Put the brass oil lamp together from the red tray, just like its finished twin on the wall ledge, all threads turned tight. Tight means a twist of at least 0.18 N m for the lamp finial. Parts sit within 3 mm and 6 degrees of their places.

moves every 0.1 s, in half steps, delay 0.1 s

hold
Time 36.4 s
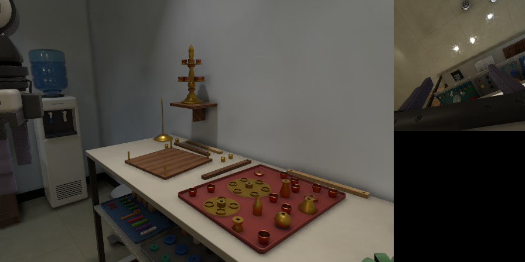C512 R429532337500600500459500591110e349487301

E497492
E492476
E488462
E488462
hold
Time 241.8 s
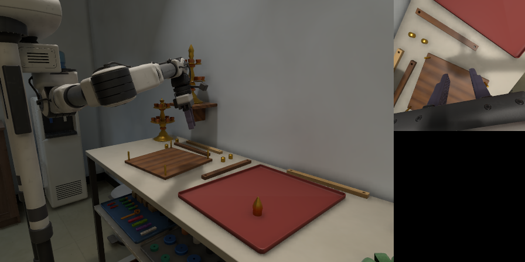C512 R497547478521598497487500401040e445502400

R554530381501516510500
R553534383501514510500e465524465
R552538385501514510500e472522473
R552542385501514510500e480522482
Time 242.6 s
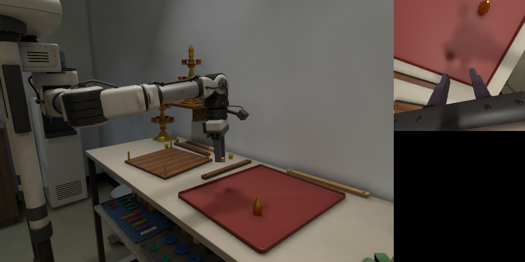C512 R519564429506600498466500406040e436514390

R547550398502512508500e515516510
R542550407501512507500
R535532433501510503500
R524522456501506503500
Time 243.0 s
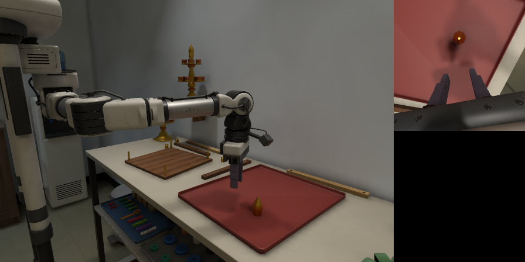C512 R528574410500600500458500409040e439518393

R512510479
hold
R502500501
hold
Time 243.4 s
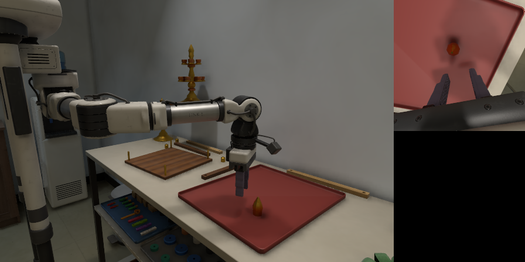C512 R529575407500600500457500410040e441519394

R504500500500504500500
R514504496500520500500
R525508491500540500500
R535510487500552500500e524500527
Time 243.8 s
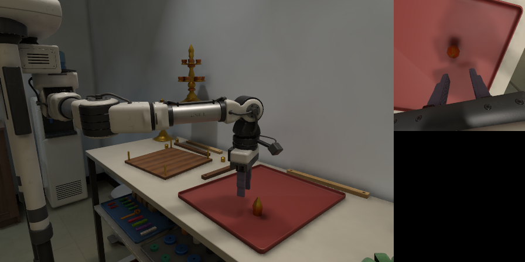C512 R532576406499600500444500417040e443520397

R537514486500556500500e530502533
R533530486498552499500e526510531
R526546489498542499500e524520527
R517546494498526499500e513522518
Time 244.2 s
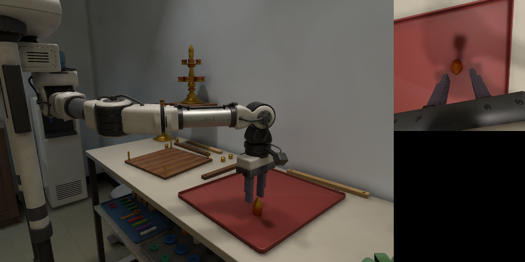C512 R539582404500600500418500442040e449521403

R508538498500510500475e508518511
R501518498
R500506500
hold
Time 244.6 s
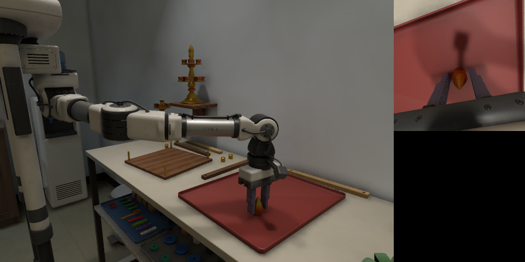C512 R540587403500600500416500446040e450524404

hold
hold
hold
hold
R500476500
